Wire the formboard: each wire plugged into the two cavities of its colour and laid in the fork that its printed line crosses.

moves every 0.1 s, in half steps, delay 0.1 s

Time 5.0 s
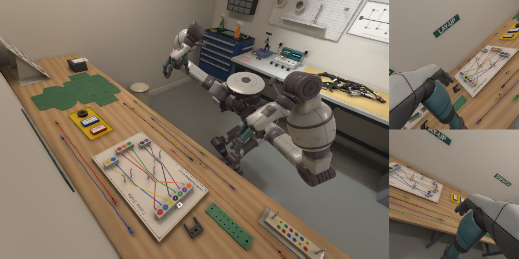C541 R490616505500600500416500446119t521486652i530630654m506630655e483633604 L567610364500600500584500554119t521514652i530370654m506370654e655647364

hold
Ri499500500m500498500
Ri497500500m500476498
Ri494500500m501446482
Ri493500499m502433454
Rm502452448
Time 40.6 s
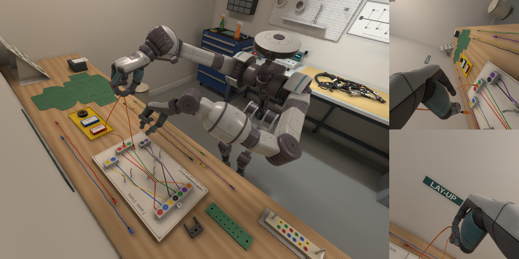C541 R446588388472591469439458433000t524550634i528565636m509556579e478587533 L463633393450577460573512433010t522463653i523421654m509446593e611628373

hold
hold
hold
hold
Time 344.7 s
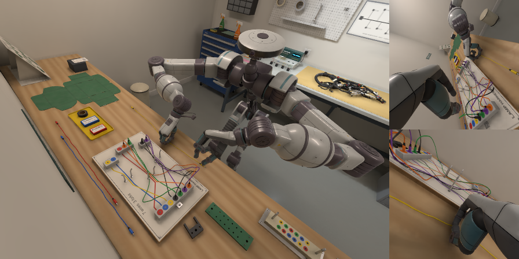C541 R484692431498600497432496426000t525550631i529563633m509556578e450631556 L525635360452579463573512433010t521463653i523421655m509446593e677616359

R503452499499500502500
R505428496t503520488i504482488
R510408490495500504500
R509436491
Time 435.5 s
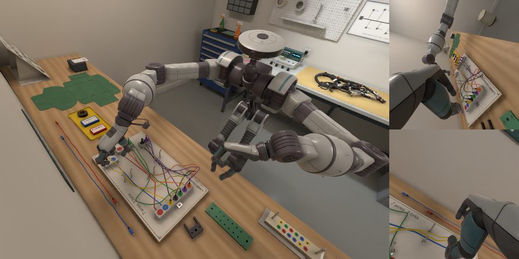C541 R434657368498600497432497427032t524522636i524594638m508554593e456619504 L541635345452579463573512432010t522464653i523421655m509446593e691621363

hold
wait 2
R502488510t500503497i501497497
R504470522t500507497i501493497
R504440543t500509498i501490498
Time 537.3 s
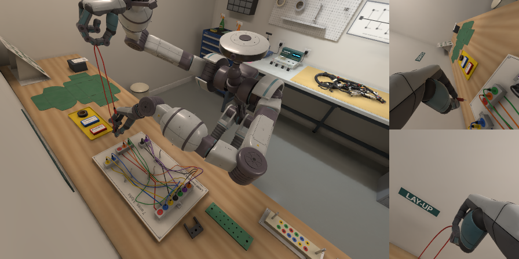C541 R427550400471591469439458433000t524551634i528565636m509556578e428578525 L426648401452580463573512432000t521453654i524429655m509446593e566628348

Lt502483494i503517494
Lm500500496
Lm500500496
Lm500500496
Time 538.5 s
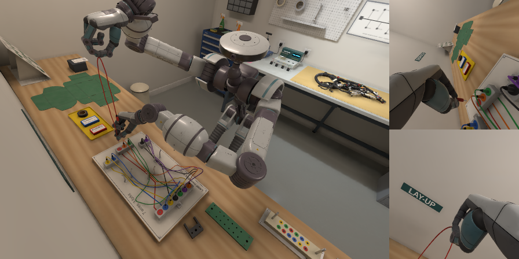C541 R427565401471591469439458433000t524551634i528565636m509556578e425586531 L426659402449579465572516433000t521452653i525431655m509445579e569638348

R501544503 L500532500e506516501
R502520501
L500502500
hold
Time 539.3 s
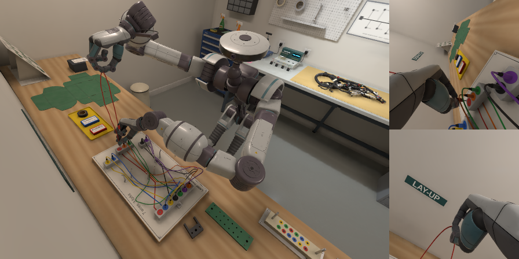C541 R427574401471591469439458433000t524551634i528565636m509556578e425588533 L426665402449579465572517433000t521452653i525431655m509445579e570640348

hold
hold
hold
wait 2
L505504498
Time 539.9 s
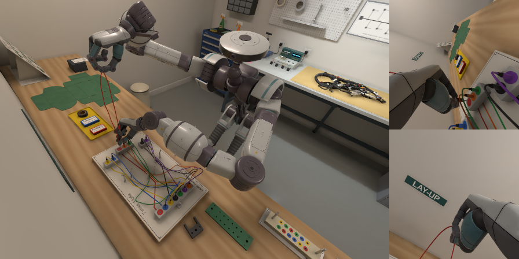C541 R427573401471591469439458433000t524551634i528565636m509556578e425588533 L426665402449579465572517433000t521452653i525431655m509445579e570640349

L506510497
L502510496
L496508495
L492504498
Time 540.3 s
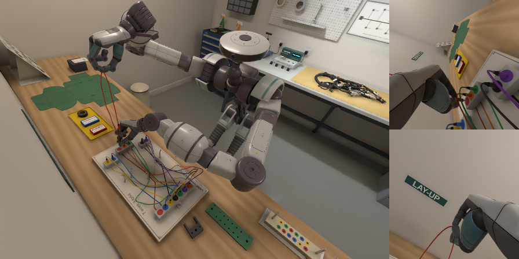C541 R427573401471591469439458433000t524551634i528565636m509556578e425588533 L427667402449579465572517433000t521452653i525431655m509445579e571641348

L494506499
L493504501
L494504499
L497504501
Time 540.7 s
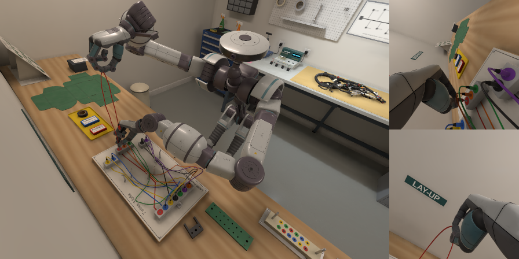C541 R427573401471591469439458433000t524551634i528565636m509556578e425588533 L425668401449579465572517433000t521452653i525431655m509445579e570641349

L502506501
L504504500
L503502499
hold
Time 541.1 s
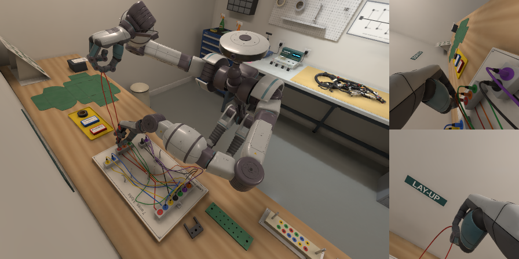C541 R427573401471591469439458433000t524551634i528565636m509556578e425588533 L426669401449579465572517433000t521452653i525431655m509445579e570642349

hold
hold
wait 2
L502506501502500501500
L503510499503500504500
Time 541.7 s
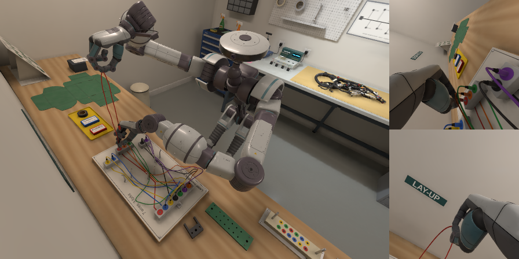C541 R427573401471591469439458433000t524551634i528565636m509556578e425588533 L426669401449579465572517433000t521452653i525431655m509445579e570643349

L501514498503500504500
L500516496503500504500
L499520497504500502500
L500520496504500502500
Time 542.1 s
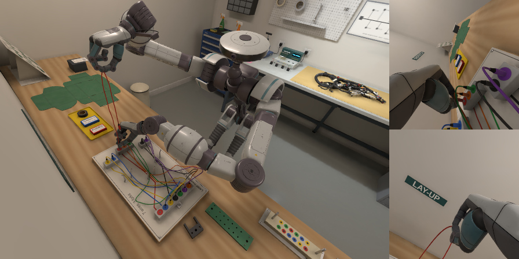C541 R427573401471591469439458433000t524551634i528565636m509556578e425588533 L426671401447578467572520433000t520451653i525431655m509445579e572646349

L500522496504500502500
L500524496504500502500
L500524496
hold
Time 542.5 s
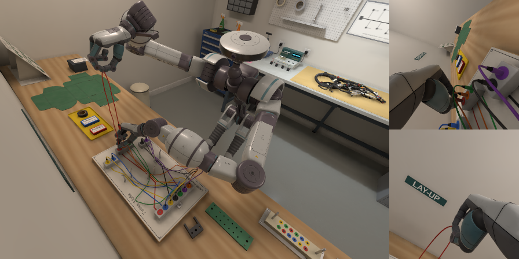C541 R427573401471591469439458433000t524551634i528565636m509556578e425588533 L426672401445577469571524434000t518450652i524430655m509445579e573648349

hold
hold
hold
L497508496
L498500495
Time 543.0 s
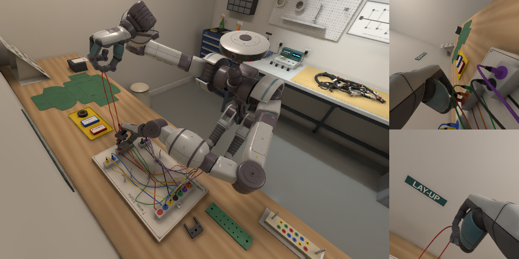C541 R427573401471591469439458433000t524551634i528565636m509556578e425589533 L426672401445577469571524434000t518450652i524430655m509445579e573648349

L498498495
hold
L501508498
L501514498
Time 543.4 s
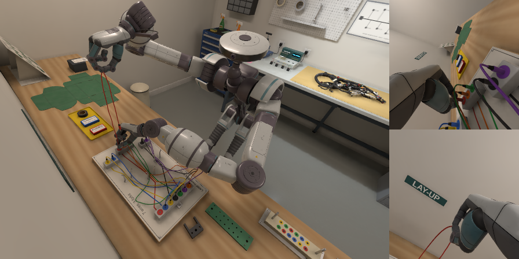C541 R427573401471591469439458433000t524551634i528565636m509556578e425588533 L426671401445578469571523434000t520451653i525430655m509445579e573647349

L501520498502500501500
L499524497
Le504506500
L497520496
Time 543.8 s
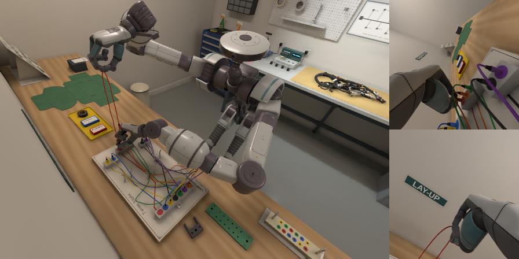C541 R427573401471591469439458433000t524551634i528565636m509556578e425588533 L426672401444577469571525434000t518450652i524430655m509445579e574649349

hold
hold
hold
L501508498t505485495i503518494m500499499
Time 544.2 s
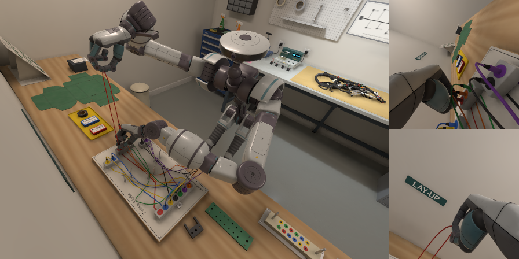C541 R427573401471591469439458433000t524551634i528565636m509556578e425588533 L426673401444577469571525434000t518450652i524430655m509445579e574648349

L501502498t505489496i503514495m500499501
L501496498t504500499i501504498m500501506
L502490501t503511501i499494499m500501512
L502486501t502513501i498491500m500499510
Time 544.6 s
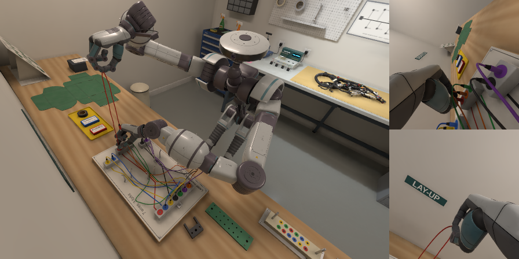C541 R427574401471591469439458433000t524551634i528565636m509556578e425588533 L426672401445578469571524434000t520451652i525429655m509446583e574648349

R503500499 L504484502t501513501i498491500m500499508
R507504495 L509480509t500506500i499495500m500500503
R513512489 L517472518i500499500
R525524475 L536450530t500499500m500501501
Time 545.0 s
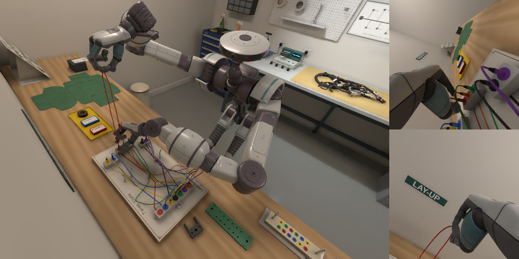C541 R428574400471591469439458433000t524551634i528565636m509556578e425588532 L427668402445578469571524434011t521464653i523420655m509445592e574646348

R537536465 L554428535498500499500e516462483
R549546456 L572412509496500495500e532440474
R550548452 L581410475494498494500e554426467
R546542456 L584410449493500492500
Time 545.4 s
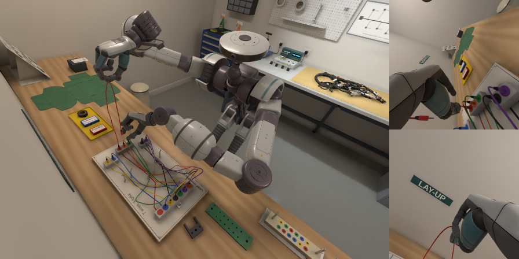C541 R435582393471591469439458433000t524551634i528565636m509556578e424590524 L439653406446578467571522433010t521463653i523420655m509446593e581636343

R537534465 L582416440494500490500
R523524478 L573428444494500490500
R514514487 L560440455495500493500
R505506496 L540460467497500494500
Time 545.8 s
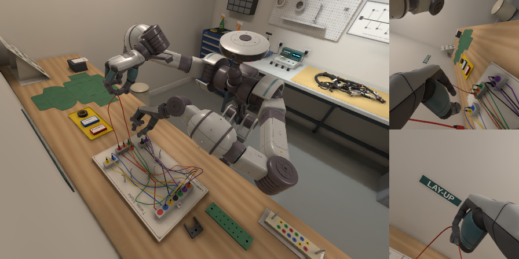C541 R442588386471591469439458433000t524551634i528565636m509556578e424590518 L455637395450579464572515433010t521463653i523420655m509446593e595623338

L525474479497500496500
L510488490
hold
hold
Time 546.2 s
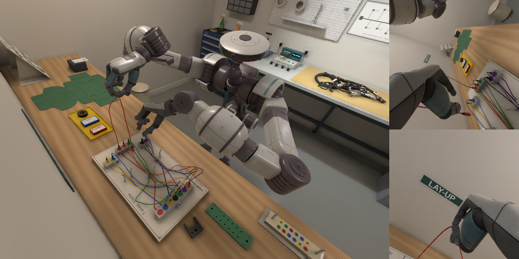C541 R443589386471591469439458433000t524551634i528565636m509556578e424590518 L460632391451579463572513432010t521463653i523420655m509446593e598621338

R500500500
hold
hold
hold
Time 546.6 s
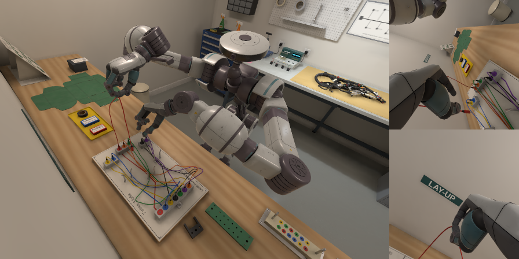C541 R443589386471591469439458433000t524551634i528565636m509556578e424590518 L460632391451579462573513432010t521463653i523420655m509446593e598621338

hold
hold
hold
hold
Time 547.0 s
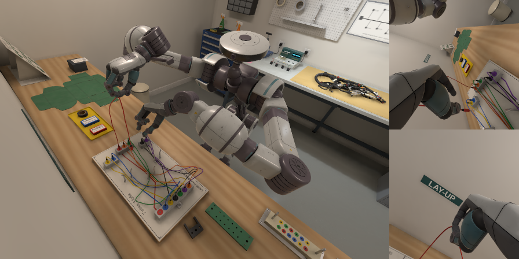C541 R443589386471591469439458433000t524551634i528565636m509556578e424590518 L460632391451579462573513432010t521463653i523420655m509446593e598621338

hold
hold
hold
hold
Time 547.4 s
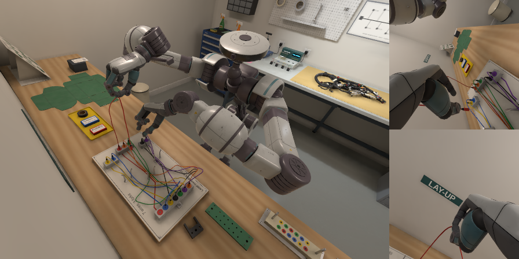C541 R443589386471591469439458433000t524551634i528565636m509556578e424590518 L460632391451579462573513432010t521463653i523420655m509446593e598621338

hold
hold
hold
hold
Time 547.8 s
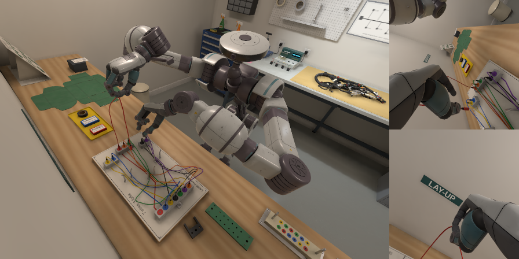C541 R443589386471591469439458433000t524551634i528565636m509556578e424590518 L460632391451579462573513432010t521463653i523420655m509446593e598621338

L496512495
L487528491
L470550480e489522503
L458562468e484526505
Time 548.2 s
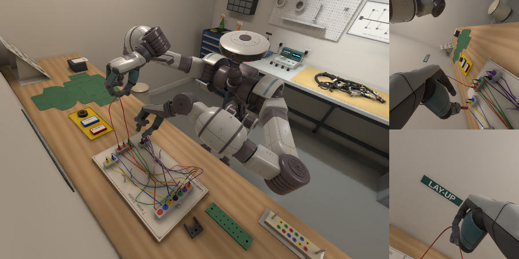C541 R443589386471591469439458433000t524551634i528565636m509556578e424591518 L458636390451579463573513432010t521463653i523420655m509446593e597624338

L458556464
L465538468
L476516476
L486506484
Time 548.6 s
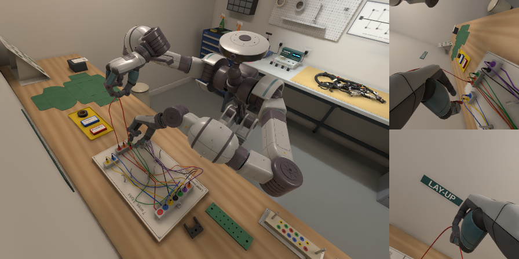C541 R442589386471591469439458433000t524551634i528565636m509556578e424591518 L450646383452579463573512432010t521463653i523420655m509446593e594628339

L492498489
L492498494t500498500i500502500
L494500494t500495500i501506500
hold
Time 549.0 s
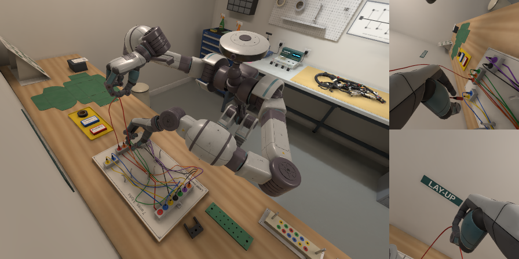C541 R443589386471591469439458433000t524551634i528565636m509556578e424591518 L448646381451579463573512432008t522462653i523421655m509446593e593628339

Lt500499500i500502500
Lt500496499i500505499m500500499
L500500500t500499500i500502500m499500500
L498500499t500496500i501505500
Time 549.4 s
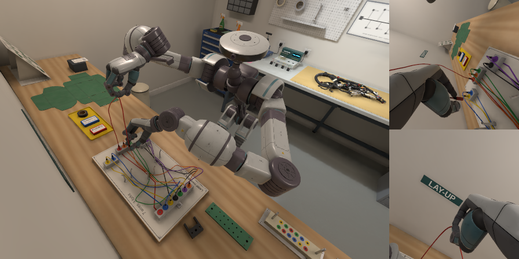C541 R443589386471591469439458433000t524551634i528565636m509556578e424591518 L448646380451579462573512432001t522458653i524427655m509446593e593628339

Li501504500
Lt500496500i501505500
Lt500496500
Lt500495499i500505499m501500499
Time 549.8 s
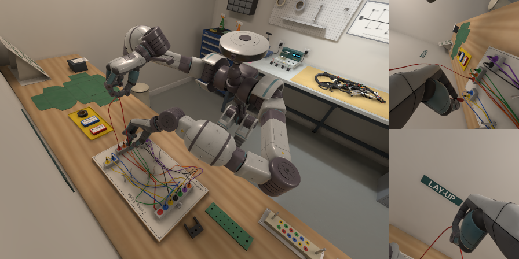C541 R443589386471591469439458433000t524551634i528565636m509556578e424591518 L448646380451579462573512432000t522456653i525431655m508446593e593628339

Lt501489497i502511496m501500496
Lt501485495i502516494
Lm500500496
Lm500500496
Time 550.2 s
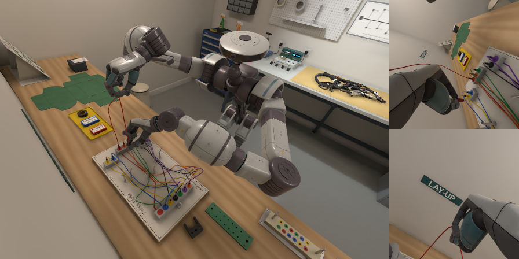C541 R443589386471591469439458433000t524551634i528565636m509556578e424591518 L448646380451579462573512432000t521454653i525433655m509446589e593628339

Lt502485495m500500496
Li503515495m500500496
R501500498 L501500498t502484495m500500496
R506504492 L508500489i503516494m500500496
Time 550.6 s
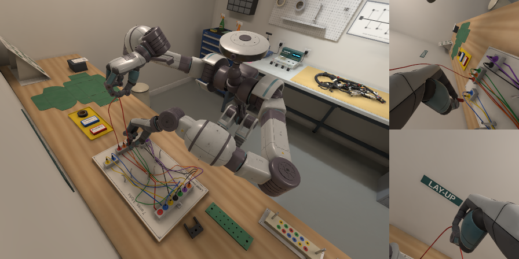C541 R443589386471591469439458433000t524551634i528565636m509556578e424591518 L448646380451579462573512432000t521454653i525433655m509446584e593628339

R515512481504500497500 L519500474m500500496
R530522461506500494500 L538500446m500499497
R542530443508500493500 L556500421e579498488
R552538428511500492500 L570500403501500503500e597496488
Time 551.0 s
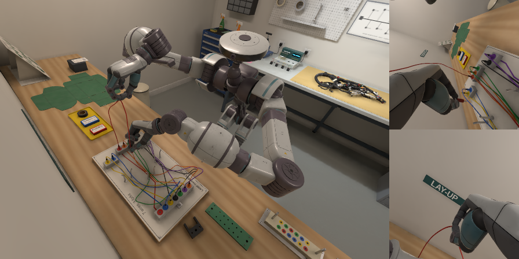C541 R446592381474592471437461432000t524551634i528565636m509556578e426590509 L453646373451579462573512432000t521454653i525433655m509445580e603628337

R558540422512500490500 L575498397
R559542423512500490500 L577500394501500503500
R557542424512500490500 L574498395
R556544425511500488500 L574500395502498501500e586504505
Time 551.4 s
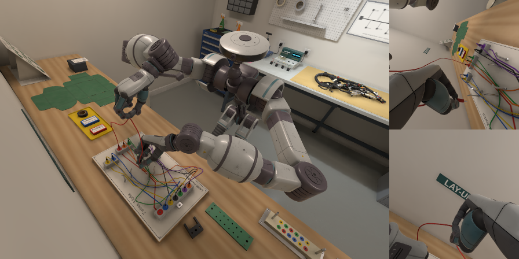C541 R459600366480596480435472429000t524551634i528565636m509556578e431590489 L468646352450578463572514432000t521454653i525433655m509445579e623629336

R557544424511500488500 L576500396502498501500e582500508
R557542424510500490500 L580498397502500501500e583502510
R554540429509500491500 L582500406502500501500e573504512
R534534453506500494500 L575506422e566504512
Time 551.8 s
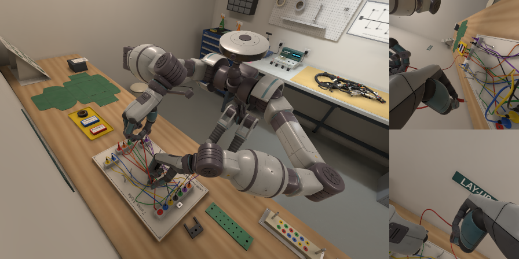C541 R470609350488599488433483427000t524551634i528565636m509556578e438591471 L485646330449578463572516432000t521454653i525433655m509445579e640630338

R516528479 L561522442e552506512
R502536496500500500500 L532542470e536514510
R496550503 L510562490e517520507
R497558501 L496572503e504526505
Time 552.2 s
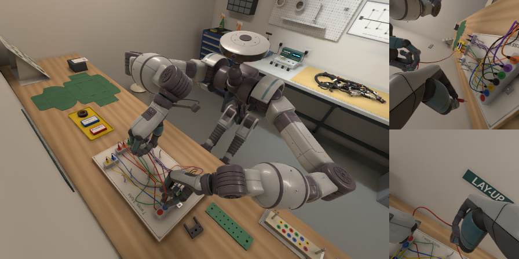C541 R474617346490599490433486427000t524551634i528565636m509556578e439594468 L495652320449578464572516433000t521454653i525433655m509445579e648633340

R498552499 L491564504e503522504
R501536498 L484546512
R502522501 L481528519
R501512503 L479514523
